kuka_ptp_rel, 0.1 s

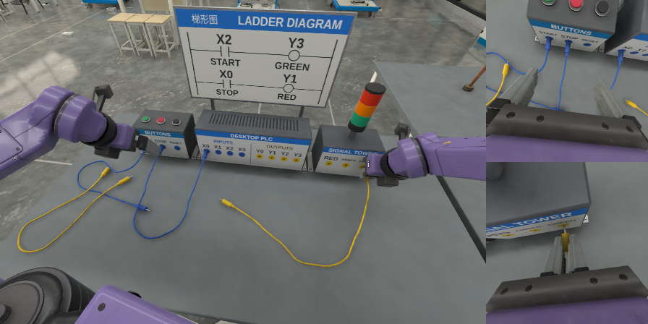R joints 143 8 13 102 140 19 17, 608 -181 866, 48 10 -87, 20 -98 0, 11. L joints 85 109 110 135 57 91 11, 410 422 954, 49 9 -86, 17 -99 0, 94. Torso joints 639. Base. Head 20 48. Camera 124 26 1352, 63 22 -75, 33 -94 0

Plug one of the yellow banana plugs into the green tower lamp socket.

R: PTP_REL {A1 -0.97, A2 0.24, A3 0.43, A4 -1.59, A5 -0.23, A6 0.95, A7 -0.67}
R: GRIP(0.2)
L: PTP_REL {A1 -0.03, A2 -0.09, A3 0.00, A4 -0.06, A5 -0.04, A6 0.02, A7 0.02}
